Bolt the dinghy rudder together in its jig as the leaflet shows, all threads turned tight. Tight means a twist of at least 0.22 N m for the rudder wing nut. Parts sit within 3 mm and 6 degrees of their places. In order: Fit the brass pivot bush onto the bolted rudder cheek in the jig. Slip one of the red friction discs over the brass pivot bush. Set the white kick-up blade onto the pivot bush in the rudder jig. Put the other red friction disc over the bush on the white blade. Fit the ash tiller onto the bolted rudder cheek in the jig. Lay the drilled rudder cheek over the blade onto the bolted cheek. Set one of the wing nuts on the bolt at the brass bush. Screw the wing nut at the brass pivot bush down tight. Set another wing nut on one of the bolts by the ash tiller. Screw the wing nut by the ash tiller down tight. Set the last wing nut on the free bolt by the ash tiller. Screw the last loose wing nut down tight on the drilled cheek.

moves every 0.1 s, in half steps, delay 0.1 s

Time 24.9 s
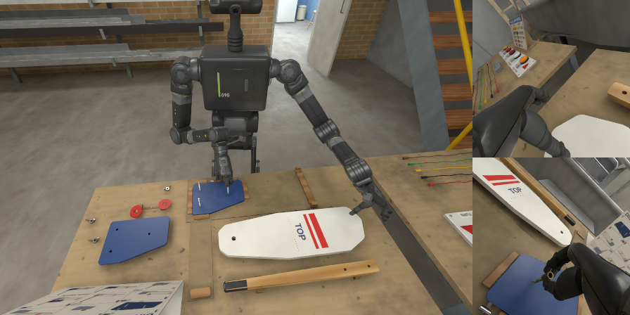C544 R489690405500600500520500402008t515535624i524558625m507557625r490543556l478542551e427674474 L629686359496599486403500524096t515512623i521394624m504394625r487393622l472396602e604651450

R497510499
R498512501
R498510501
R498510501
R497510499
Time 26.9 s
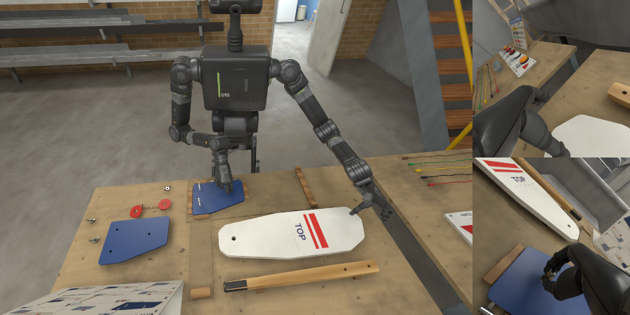C544 R489702405500600500520500402008t515535624i524558625m507557625r490543556l478542551e425673478 L629686359496599486403500524096t515512623i521394624m504394625r487393622l472396602e604651450

R497510499
R497510499
R497512499
R498508501
hold
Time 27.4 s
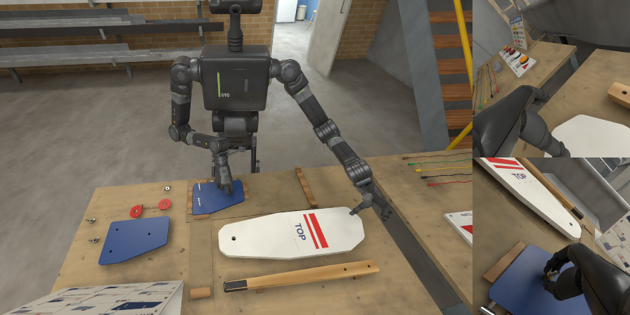C544 R489705405500600500520500402008t515535624i524558625m507557625r490543556l478542551e424673479 L629686359496599486403500524096t515512623i521394624m504394625r487393622l472396602e604651450

hold
hold
Rt501505499i499497499m500498499
Rt500499500i500499500m500499500
Ri500501500m500501500
Rt500499500i500502500m500502500
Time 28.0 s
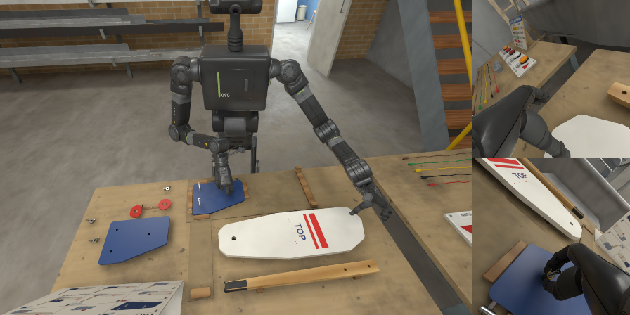C544 R489705405500600500520500402010t515533624i524559626m507558625r490543556l478542551e424673479 L629686359496599486403500524096t515512623i521394624m504394625r487393622l472396602e604651450

Rt500498500i500502500m500502500
Rt500497500i500503500m500503500
Rt500492500i500509500m500509500r500500503l501498502
R499500498t500487500i500514500m500514500r500499504l500499503
Rt500490500i500511500r500498507l501498506
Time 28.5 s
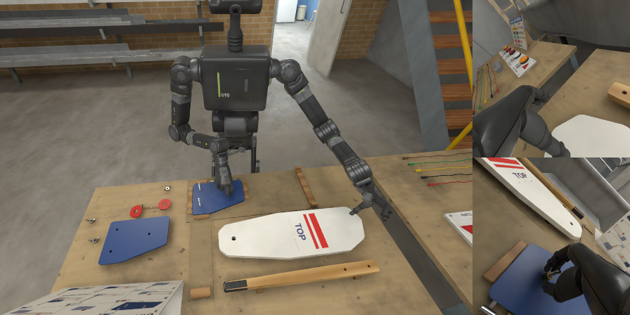C544 R489705405500600500520500402023t515528624i524566626m507565625r490542557l478541552e424673479 L629686359496599486403500524096t515512623i521394624m504394625r487393622l472396602e604651450

Rl500499504
Rr500500504
Rr500500502l500500502
Rr500500502
hold
Rr500500502l500500501
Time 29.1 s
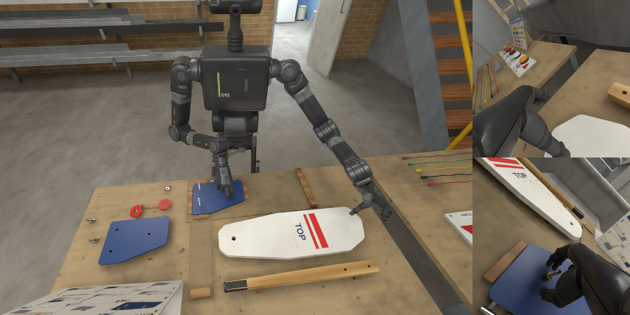C544 R489705405500600500520500402040t515519624i524574626m507574625r490541565l478540558e424673479 L629686359496599486403500524096t515512623i521394624m504394625r487393622l472396602e604651450

hold
R498480501
R498448501l501500501
R499424498e509502473
R499414498l501499501e516502464
R497432499
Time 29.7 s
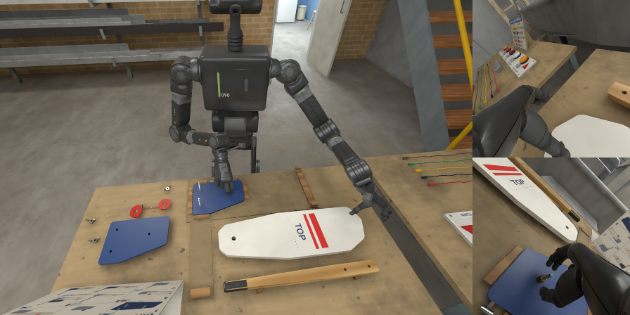C544 R489694405500600499520499402040t515519624i524574626m507574625r490541566l479540559e426674474 L629686359496599486403500524096t515512623i521394624m504394625r487393622l472396602e604651450

R498464501
hold
hold
R497500499
Rt500499500i499502500m499499499
Rt500492501i498510501m499490495
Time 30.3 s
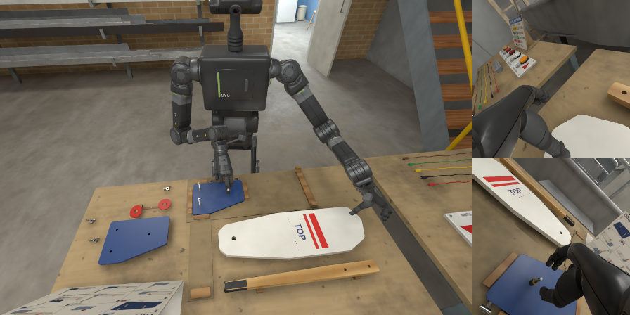C544 R489688405500600500520500402040t515519624i524574626m507574625r490541566l479539560e427674473 L629686359496599486403500524096t515512623i521394624m504394625r487393622l472396602e604651450

Rt500481501i496521501m498478480
Rt500474499i493523499m500472461
Rt500476498i494521497m501481457
Ri495512497m501493473
Rm500499489
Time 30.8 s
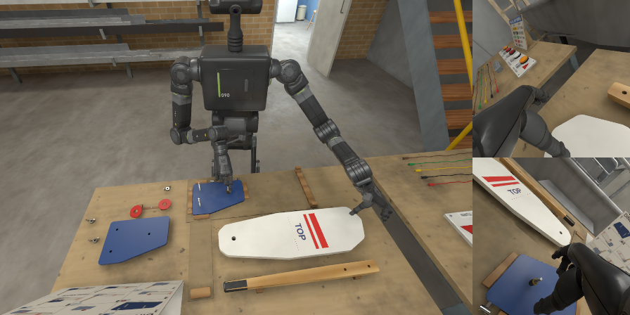C544 R489688405500600500520500402070t515489623i516605624m506544578r490541566l479539560e427674473 L629686359496599486403500524096t515512623i521394624m504394625r487393622l472396602e604651450

Rm500500496
hold
R482500497500504496500t500510502i500495502
R450500491498512489500t500515502i500489502
R418502485497520483500i500489501
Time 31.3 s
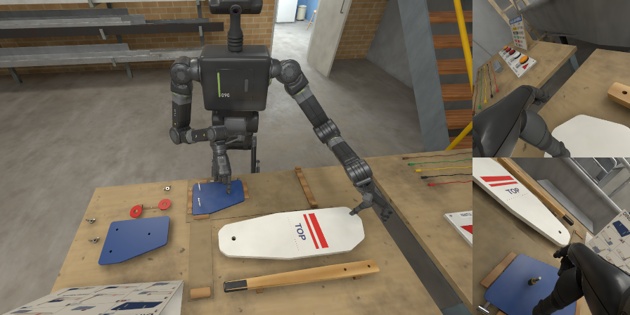C544 R485688404503600499516499401061t515496625i515600625m506544574r490541566l479539560e424673475 L629687359496599486403500524096t515512623i521394624m504394625r487393622l472396602e604651450

R396502485495526480500t500504500i500495500
R391502483493528478500t500502500i500496500
R388502483492528476500r500500499
R390504482493528478500t500506500i500492501m500500498r500500498l500501498e429462556
R388504483493528478500t500499500i500499500m500499500r500499500l500501500
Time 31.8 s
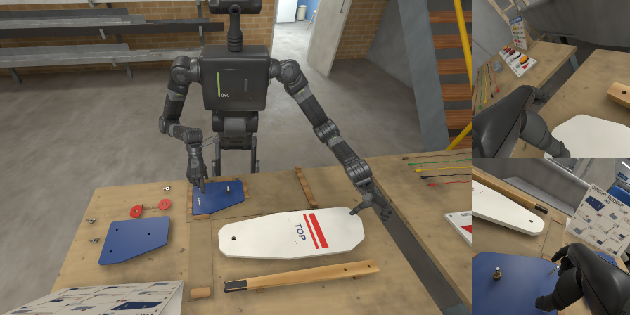C544 R459688400522597491492493401049t515503625i515591626m506544574r490541566l479539559e405666490 L629686359496599486403500524096t515512623i521394624m504394625r487393622l472396602e604651450

R387504481493528478500t500503500i500496500r500500499l500500499
R388504483493530478500t500498499i500503499m500500501r500500501l500500501
R390504482495530477500t500504500i500498500r499500500
R390504482495528477500t500498500i500502500r500500501l500500501
R390504482493528478500
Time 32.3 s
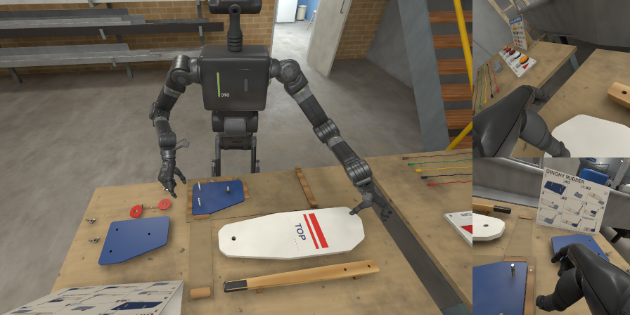C544 R430689394537590479465493407046t515505625i515589626m506544574r490540566l479539560e394656501 L629686359496599486403500524096t515512623i521394624m504394625r487393622l472396602e604651450

R391506483493528478500
R390506482493530478500
R391504483493530478500
R393508484493528478500
R398514483495528480500
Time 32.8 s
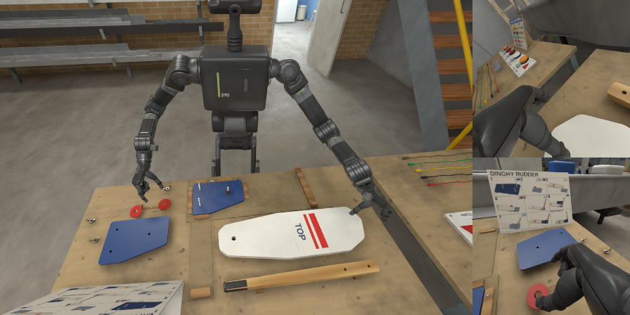C544 R403690389548580463442497419049t515503625i515590626m506544574r490540566l479539560e389651506 L629686359496599486403500524096t515512623i521394624m504394625r487393622l472396602e604651450

R405526484497522483500
R415538485
R428544486
R442542489
R462530493e476480480
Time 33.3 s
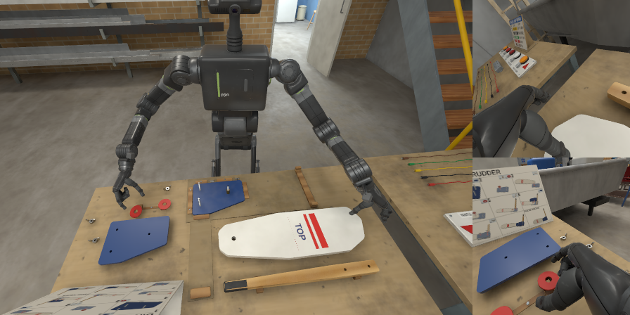C544 R382699385550576457434501425049t515503625i515590626m506544574r490540566l479539560e382645500 L628686359496599486403500524096t515512623i521394624m504394625r487393622l472396602e604651450

R482514497e488490489
Re499500498
hold
hold
R502500499
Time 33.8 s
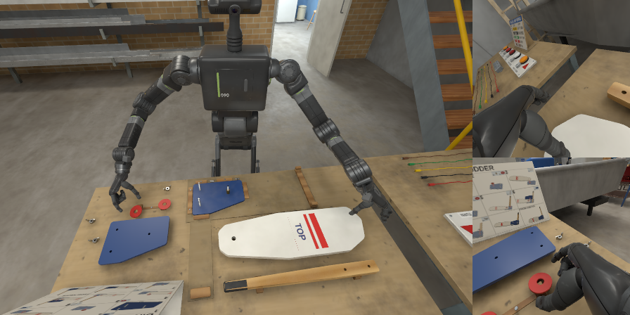C544 R380701385549576457434500425049t515503625i515590626m506544574r490540566l479539560e380644499 L628686359496599486403500524096t515512623i521394624m504394625r487393622l472396602e604651450

R503504498
R510520489
R517538482499500503500
R521542480
R520534483
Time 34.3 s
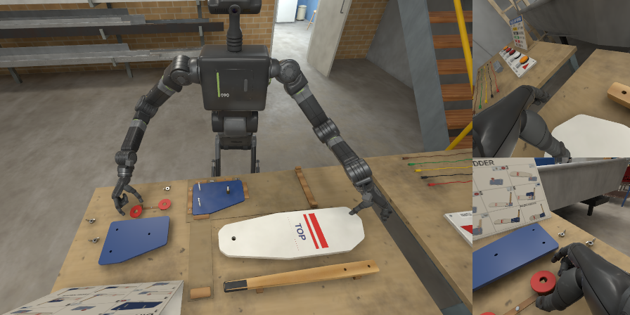C544 R383708382549576457434500425049t515503625i515590626m506544574r490540566l479539560e384649496 L628686359496599486403500524096t515512623i521394624m504394625r487393622l472396602e605651450

R511520488
R504508495500502500500
R500500500
hold
hold
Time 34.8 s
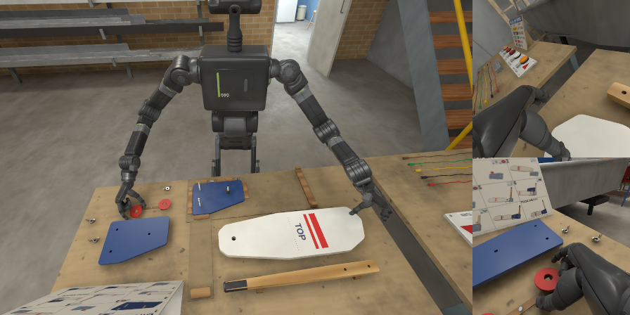C544 R384710381548576457434500425049t515503625i515590626m506544574r490540566l479539560e386652494 L628686359496599486403500524096t515512623i521394624m504394625r487393622l472396602e605651450

hold
hold
R502498499
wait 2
R500498500
hold
Rt500504500i500496500
R498498501t500509500i500490500
Rt500510500i500489500
Rt500509500i500489500
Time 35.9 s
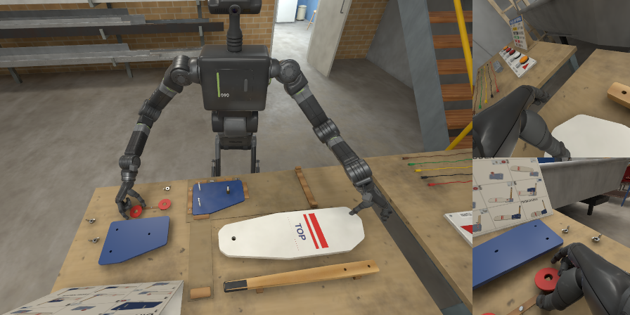C544 R384710381548576457434500425040t515508625i515584626m506544574r490540566l479539560e386652495 L628686359496599486403500524096t515512623i521394624m504394625r487393622l472396602e605651450

Rt500496500i500488500
R497500499t499500500i500499500r500500499
Rt499504499i500498499m500500497r500500497l500500498
Rl501500497
Rt499510499i500494499m500500497r500500497
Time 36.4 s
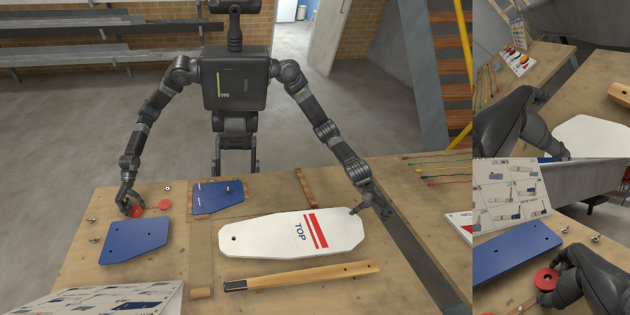C544 R384710381548576457434500425035t516509625i515574625m506544572r490540564l479539559e386652495 L628686359496599486403500524096t515512623i521394624m504394625r487393622l472396602e605651450

Rt499510499i501494499m500500497r500500497l501500497
R500486500t499510500m500500497r500500497
R503462501i500497500m500500497r500500497l500500498
R521440503502496503500t499507500i500496500m500500497r500500497l500500498
R551428511506494506500t500505499i500495500m500500497r500501498l500501498
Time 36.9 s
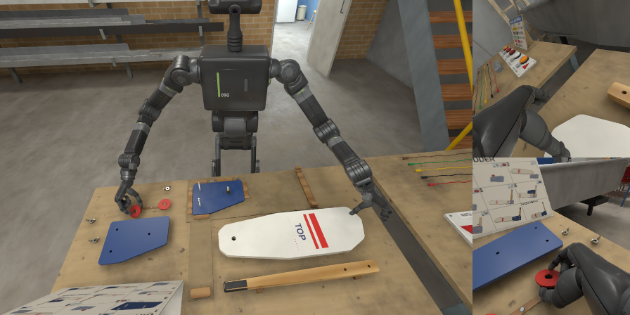C544 R385705381548576457434500425021t516520624i516568624m506544568r491540560l479539555e386651497 L628686359496599486403500524096t515512623i521394624m504394625r487393622l472396602e604651450

R578426515508492509500t499501500i499502501m500500507r499500506l500500505
R590430519509492511500i499503501
R597444520509490511500t500504500i500498500m500500506r500500505l500499504e517512508
R605464522508486509500t500501500i500501500m500500502r500500502l500500502
R610482521507484507500t500503500i500498500m500500501
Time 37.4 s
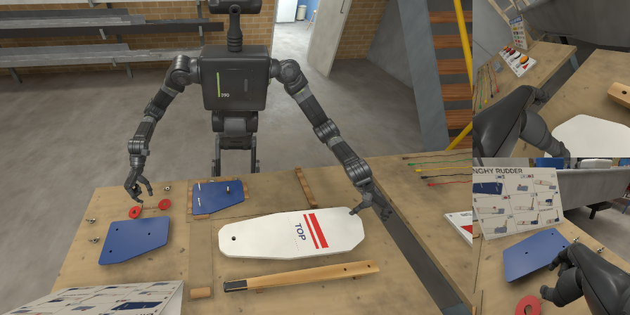C544 R406689386544583466440499420016t515524624i515566625m506543573r490540565l479539559e392655501 L629686359496599486403500524096t515512623i521394624m504394625r487393622l472396602e604651450

R614492524505484508500t499500500i499503500r500500501
R614496524504484507500
R614498524505484504500
R614500524503484501500
R612500525500486496500
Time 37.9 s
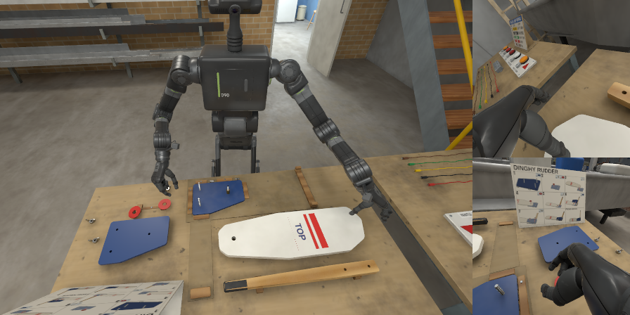C544 R435688393543587476451500413016t515525624i515569625m506543574r490540566l479539560e403663500 L629686359496599486403500524096t515512623i521394624m504394625r487393622l472396602e604651450

R611500527496488490500e551522511
R611500527495488489500
R610500526495488489500
R610500526495488489500
R610500526495488489500
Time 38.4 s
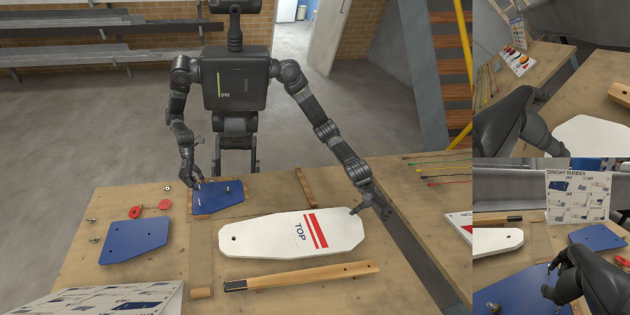C544 R465688400551583478461500408016t515525624i515569625m506543574r490540566l479539560e418669503 L629686359496599486403500524096t515512623i521394624m504394625r487393622l472396602e604651450

R608500527496488490500
R594514522496490490500e546506514
R563542515496492490500e511500510
R530560507497496492500e492496510
R509562504499498494500
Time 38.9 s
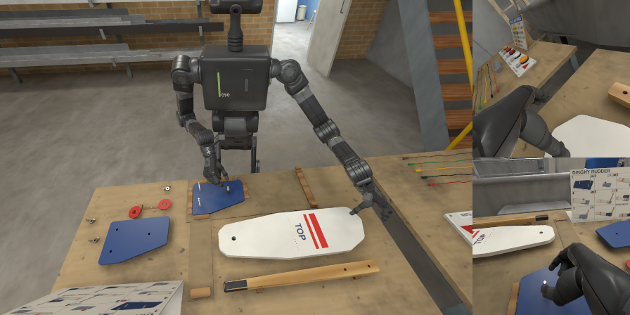C544 R488693406560578480469499405017t515524624i515569625m506543574r490540566l479539560e427670507 L629686359496599486403500524096t515512623i521394624m504394625r487393622l472396602e604651450

R498544501500500496500
R496522500
hold
hold
hold
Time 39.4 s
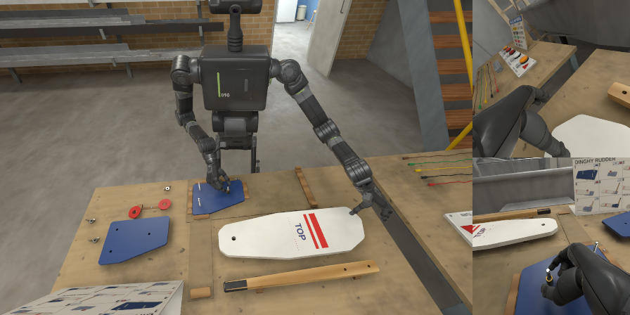C544 R488700406561576480469500405017t515524624i515569625m506543574r490540566l479539560e427669508 L629686359496599486403500524096t515512623i521394624m504394625r487393622l472396602e604651450

hold
R498500497
hold
R498500497
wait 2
R488470503t500496500i500504500
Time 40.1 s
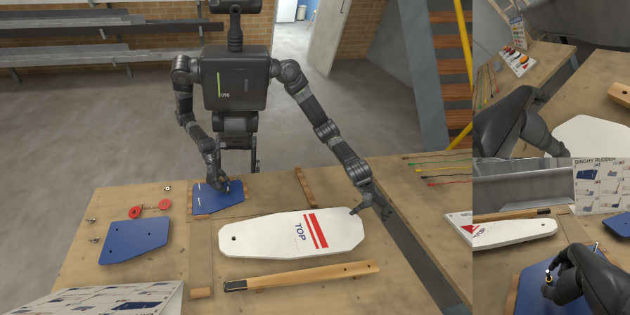C544 R488700406561576480469500405017t515524624i515569625m506543574r490540566l479539560e427669507 L629686359496599486403500524096t515512623i521394624m504394625r487393622l472396602e604651450

R476442503t500491500i500509500
R451434500500504500500t500486500i500514500
R426450494500510500500t500483500i500517500
R405472491500516500500t500486500i500513500
R397494486500518500500
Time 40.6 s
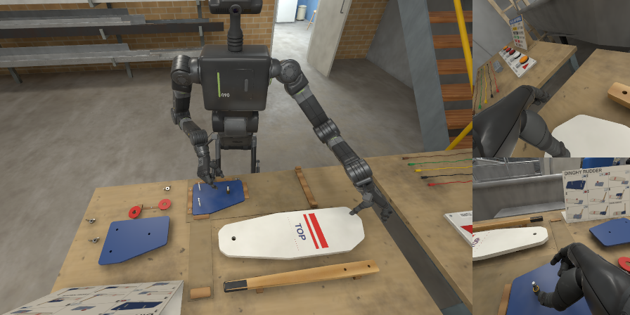C544 R474688405560576476463500407045t514506624i515588625m506543574r490540566l479539560e418666509 L629686359496599486403500524096t515512623i521394624m504394625r487393622l472396602e604651450

R398504483500520500500e452476513
R397504482500520500500e455476511
R395504483500520500500e460476511
R393504484500520500500
R395506483501520502500
